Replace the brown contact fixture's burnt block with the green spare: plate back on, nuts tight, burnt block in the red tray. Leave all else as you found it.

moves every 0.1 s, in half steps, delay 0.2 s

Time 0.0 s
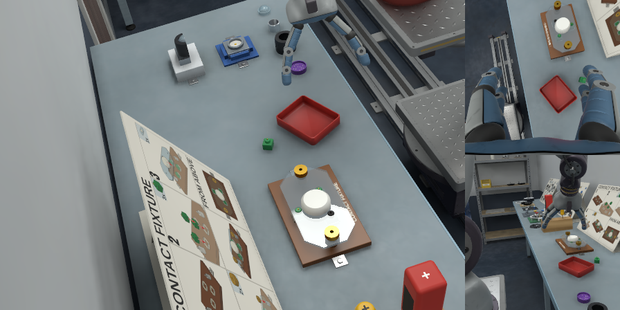C546 R515683479512584447401509492126t518426647i518574647m482574647r482426647e552560558

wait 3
Re495494494
R500502500
Re491488487
Re489486485
R500498500e488484484
R497502500e487484482
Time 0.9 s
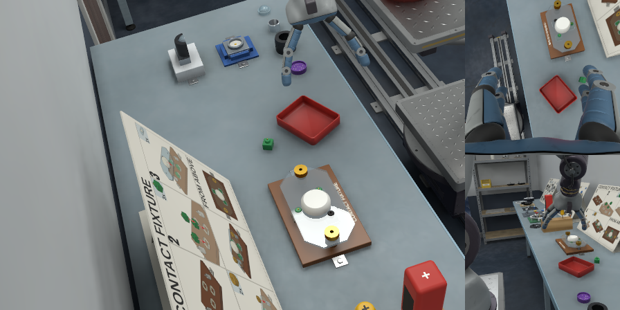C546 R515683479513584447401510492126t518426647i518574647m482574647r482426647e551558556

Re486482481
Re485482479
Re484482477
R499500498e484482477
Re484482477
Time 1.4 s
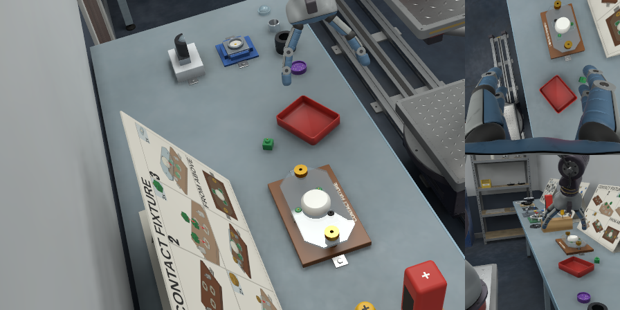C546 R515683479513584448401510492126t518426647i518574647m482574647r482426647e548554551

Re484484477
R498500501e485484479
Re486486481
Re487488482
Re488490484
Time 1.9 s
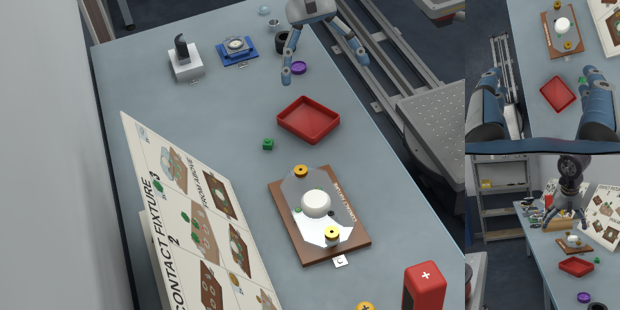C546 R515683479513584448401510492126t518426647i518574647m482574647r482426647e543549545

Re491490484
Re492492486
Re493492487
R499500498e495494489
Re499494491
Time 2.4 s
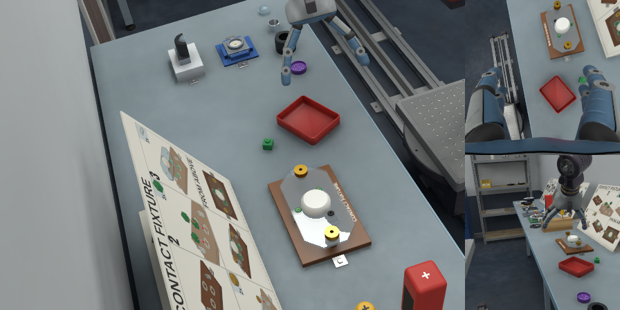C546 R515683479513584448401510492126t518426647i518574647m482574647r482426647e540546541

Re500496493
Re501496494
R500498500e504496495
Re506500498
Re507500500
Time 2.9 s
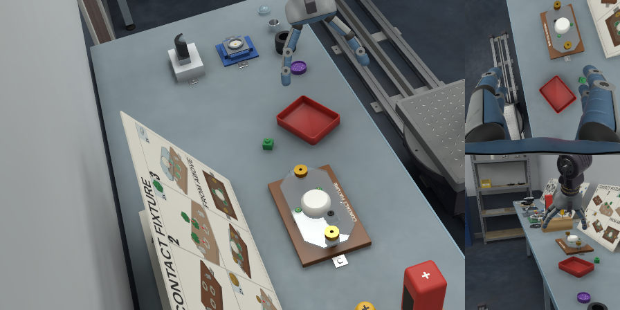C546 R515683479513584448401510492126t518426647i518574647m482574647r482426647e540545539

hold
R500500500e504500502
Re506500501
hold
hold
